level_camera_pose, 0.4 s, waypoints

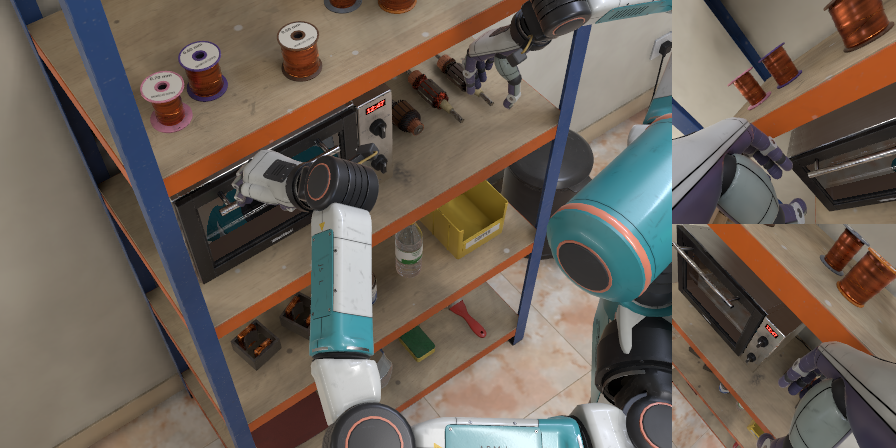R 185 1021 1012, 5 99 -13, -73 13 67, 54, tips 15 13 122, 21 82 123, 4 83 123, -12 84 120, -28 85 106. L -158 1005 809, -19 95 24, 79 29 -54, 32, tips 16 -24 122, 21 -71 123, 4 -71 123, -12 -71 120, -27 -73 107. Camera 1372, -5 80 60, 100 6 0
R546755503505599487427513567054t500500500i500500500m500500500r500500500l500500500 L461751452481595524579529446032t500500500i500500500m500500500r500500500l500500500

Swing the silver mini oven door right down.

R547764503505599487428513568056t500499500 L461760453481595524579529446032l500499500
